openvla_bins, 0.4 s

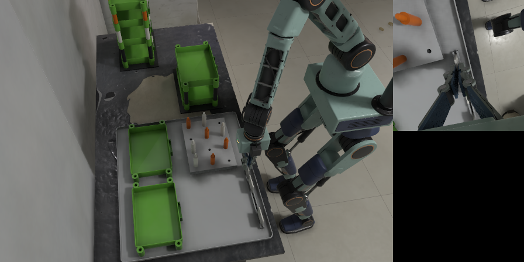R 180 117 1249, 1 60 80, 99 -13 9, 3. Base. Camera 1128, -1 -60 -80

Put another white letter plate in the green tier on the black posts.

124 88 103 128 128 128 0 128 128 128
